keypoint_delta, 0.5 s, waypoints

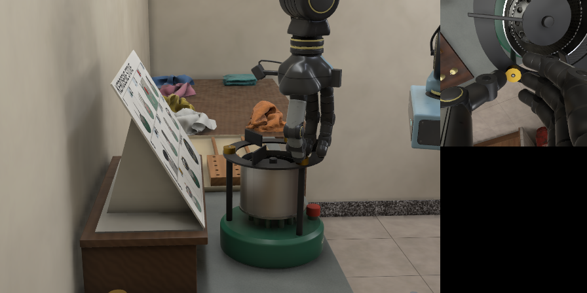R 156 327 1094, 0 100 1, 43 -1 90, 20, tips 0 -22 175, 30 20 178, 0 21 178, -30 19 177. Base. Camera 1369, 0 29 96, 100 0 0

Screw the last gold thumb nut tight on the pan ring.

R499501501539499489460499508t500495500i500505500m500505500r500507501 B500500500
